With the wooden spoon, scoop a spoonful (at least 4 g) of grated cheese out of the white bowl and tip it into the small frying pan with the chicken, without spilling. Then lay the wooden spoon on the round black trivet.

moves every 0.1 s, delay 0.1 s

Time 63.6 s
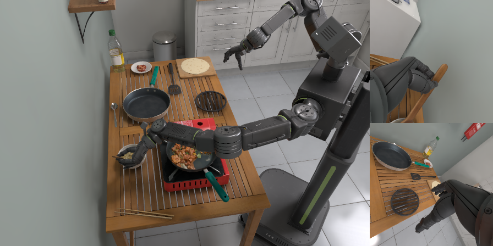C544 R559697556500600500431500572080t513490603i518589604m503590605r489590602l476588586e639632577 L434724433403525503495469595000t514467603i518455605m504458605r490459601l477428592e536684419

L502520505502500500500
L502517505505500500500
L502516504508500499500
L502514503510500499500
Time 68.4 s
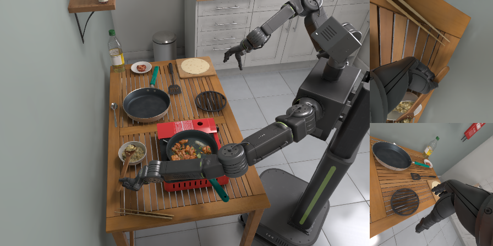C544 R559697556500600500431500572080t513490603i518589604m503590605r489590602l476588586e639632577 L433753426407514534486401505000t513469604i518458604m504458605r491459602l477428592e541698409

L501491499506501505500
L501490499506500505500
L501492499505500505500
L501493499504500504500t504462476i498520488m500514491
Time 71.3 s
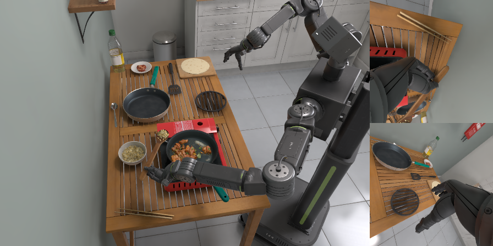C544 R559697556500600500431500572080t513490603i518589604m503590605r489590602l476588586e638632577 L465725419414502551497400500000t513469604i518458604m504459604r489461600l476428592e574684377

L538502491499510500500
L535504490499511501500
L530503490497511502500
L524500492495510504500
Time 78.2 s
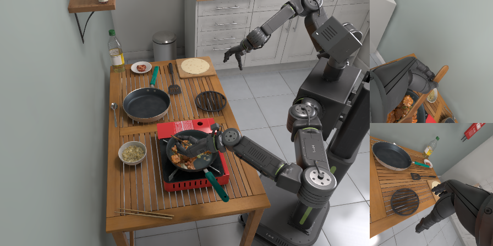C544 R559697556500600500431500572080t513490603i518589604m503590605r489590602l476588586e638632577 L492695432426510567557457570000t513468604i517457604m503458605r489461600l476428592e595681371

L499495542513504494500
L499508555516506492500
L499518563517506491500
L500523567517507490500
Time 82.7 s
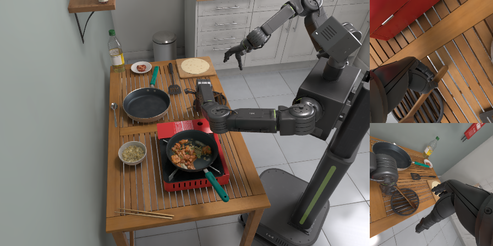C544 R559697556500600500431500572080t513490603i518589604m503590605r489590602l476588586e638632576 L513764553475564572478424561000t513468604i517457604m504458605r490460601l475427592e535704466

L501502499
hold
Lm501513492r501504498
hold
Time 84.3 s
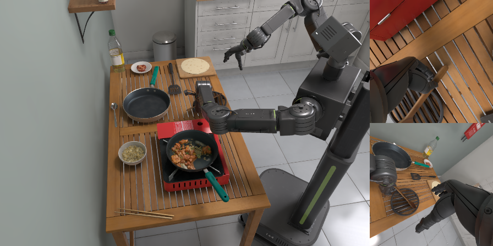C544 R559697556500600500431500572080t513490603i518589604m503590605r489590602l476588586e638632576 L513765553475564572479423561000t513468604i517456604m505457605r490460601l477427592e535704466

Lt500502500i501499500m501499500r500498500l500498499
Lt500501500i500498500m501498500r500497500l500496499
Lt500502500i500497500m501497500r500497500l500497499
Lt499507500i500491500m500490500r499488500l500494498
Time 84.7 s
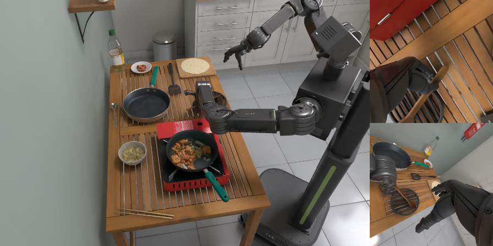C544 R559697556500600500431500572080t513490603i518589604m503590605r489590602l476588586e638632576 L513765553475564572479423561004t514472604i517454605m506455605r490458602l476426592e535704466

Lt499512500i500485501m500488500r500477501l500492497
Lt499512500i500486501m499486500r499484500l499489495
Lt500507500m499489500r500493500l500492496
Li500496500r500497500l501496498
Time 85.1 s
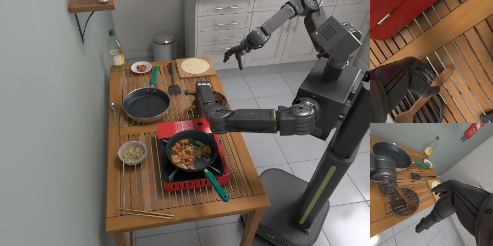C544 R559697556500600500431500572080t513490603i518589604m503590605r489590602l476588586e638632576 L513765553475564572479423561029t512483604i518440606m506442605r489439602l476417588e535704466

Lm498497500
Ll501498499
Ll501498499
Ll501497498
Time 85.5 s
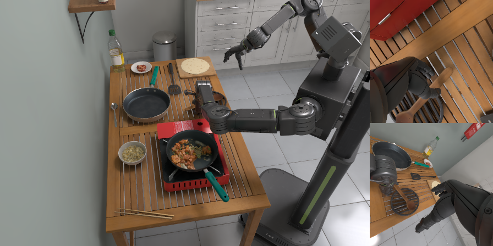C544 R559697556500600500431500572080t513490603i518589604m503590605r489590602l476588586e638632576 L513765553475564572478424561034t513484604i518438605m503437605r489437603l477415587e535704466

L501501499
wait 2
L500502500l500496498
L500502500l500495497
hold
L501503498l500495497
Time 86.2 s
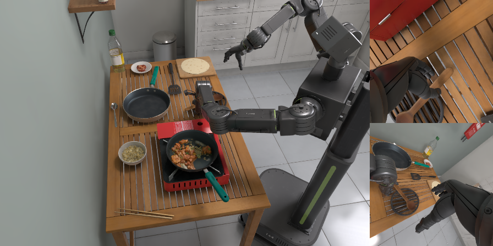C544 R559697556500600500431500572080t513490603i518589604m503590605r489590602l476588586e638632576 L513765553475565572478424561034t513484604i518438605m503437605r489437603l477415588e535705466

L503502494
L505502488l500494497
L507497482
L509489478l500492496
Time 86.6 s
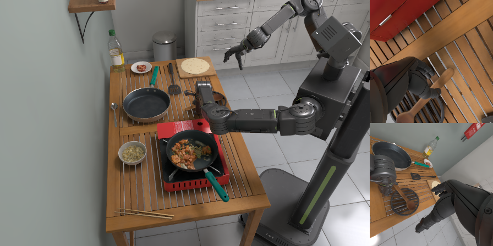C544 R559697556500600500431500572080t513490603i518589604m503590605r489590602l476588586e638632576 L513765552475565572478424561034t513484604i518438605m503437605r489437603l477417588e535705465

L509476477l500494497e492481476
L509463477l500498499e491470477
L509451479l500503502e492461477
L508442482e493451483
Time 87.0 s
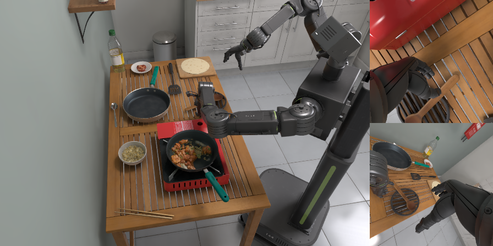C544 R559697556500600500431500572080t513490603i518589604m503590605r489590602l476588586e638632576 L516758544474564572479423561034t513484604i518438605m503437605r489437603l476410585e532697455

Re500503500 L507440486l500503502e496446487
L505445489l500503502e499448491
L504458492l501506503
L503474496l501507503
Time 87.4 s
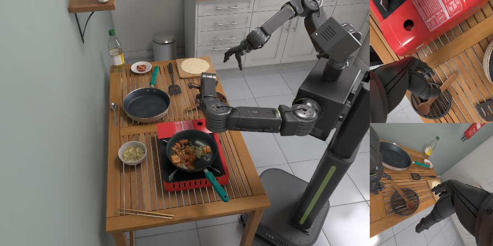C544 R559697556500600500431500572080t513490603i518589604m503590605r489590602l476588586e639632576 L517742540474564572479423560034t513484604i518438605m503437605r489437603l476414587e531685451

Ll501506503
Ll500505502
Ll500504502
Ll500505502
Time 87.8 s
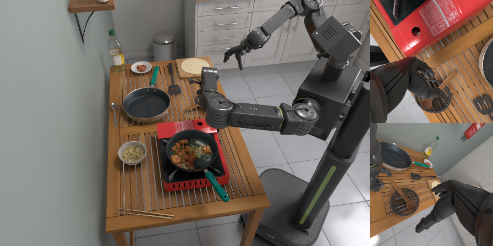C544 R559697556500600500431500572080t513490603i518589604m503590605r489590602l476588586e638632576 L518736539475564572479423561034t513484604i518438605m503437605r489437603l477421590e531679450

Ll500504501
Ll500502500
Ll500502500
Ll500504500
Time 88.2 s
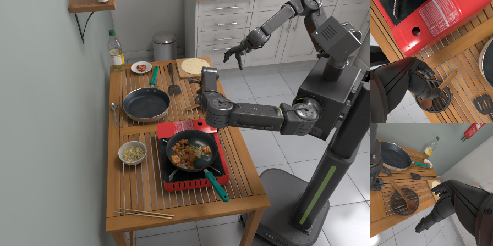C544 R559697556500600500431500572080t513490603i518589604m503590605r489590602l476588586e638632576 L518736539475564572479423561034t513484604i518438605m503437605r489437603l477426592e531679450

hold
Ll500506500
Ll500505500
Ll500504500
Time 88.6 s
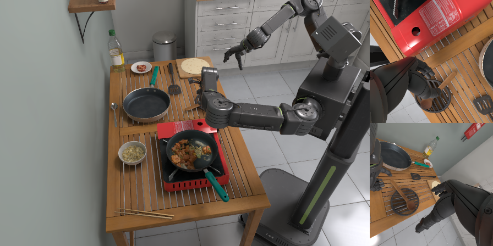C544 R559697556500600500431500572080t513490603i518589604m503590605r489590602l476588586e638632576 L518736539475564572479423561034t513484604i518438605m503437605r489437603l477431592e531679450

hold
hold
hold
hold
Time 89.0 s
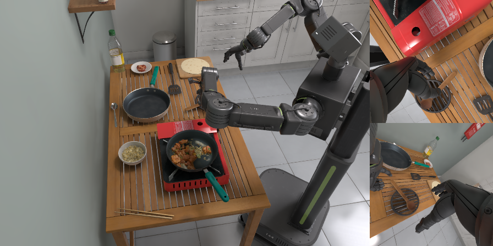C544 R559697556500600500431500572080t513490603i518589604m503590605r489590602l476588586e638632576 L518736539475564572479423561034t513484604i518438605m503437605r489437603l477435592e531679450

done
